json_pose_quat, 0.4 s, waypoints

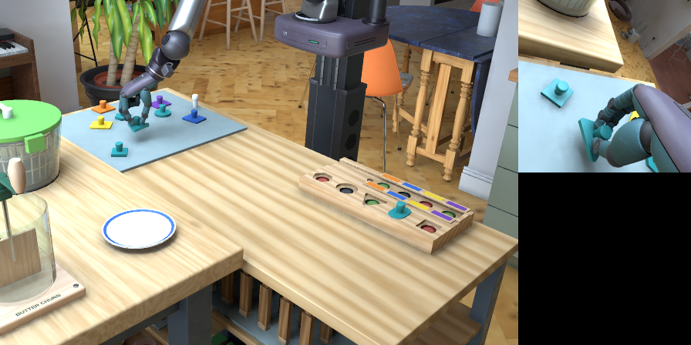R 671 -107 73, 0 0 -100, 83 -56 0, 10, tips 16 32 124, 23 57 125, 7 57 125, -10 40 62, -21 39 56. Base. Camera 1579 1261 751, -64 -62 -46, -71 70 4
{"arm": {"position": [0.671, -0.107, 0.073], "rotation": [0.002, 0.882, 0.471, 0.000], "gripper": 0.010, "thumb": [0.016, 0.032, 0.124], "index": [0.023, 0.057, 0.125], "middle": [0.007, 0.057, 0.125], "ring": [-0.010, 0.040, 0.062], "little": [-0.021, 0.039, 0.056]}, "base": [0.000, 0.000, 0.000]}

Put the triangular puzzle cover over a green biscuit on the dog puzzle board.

{"arm": {"position": [0.643, -0.008, 0.104], "rotation": [0.006, 0.834, 0.551, 0.005], "gripper": 0.000, "thumb": [0.016, 0.040, 0.122], "index": [0.023, 0.054, 0.124], "middle": [0.006, 0.053, 0.124], "ring": [-0.010, 0.040, 0.059], "little": [-0.021, 0.039, 0.054]}}
